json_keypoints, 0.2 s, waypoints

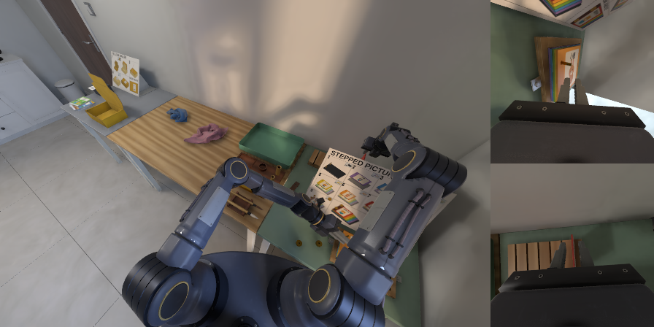R 659 -573 923, 45 -25 -86, -48 -88 0, 24. L 261 -374 825, -47 -80 -37, -18 -33 93, 9. Base. Head 4 50. Camera 51 3 1518, 64 5 -77, 7 -100 0
{"right": {"points": [604.6, -543.2, 1026.1, 669.6, -553.9, 923.5, 648.4, -592.6, 923.5]}, "left": {"points": [317.2, -277.2, 869.5, 258.7, -378.3, 838.2, 263.8, -368.9, 811.5]}, "base": [0.0, 0.0, 0.000], "head": [0.071, 0.872]}

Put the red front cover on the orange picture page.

{"right": {"points": [604.6, -543.2, 1026.2, 669.6, -553.9, 923.6, 648.3, -592.5, 923.6]}, "left": {"points": [328.4, -257.3, 876.0, 269.9, -358.5, 844.9, 275.2, -348.9, 817.7]}, "base": [0.0, 0.1, 0.000]}
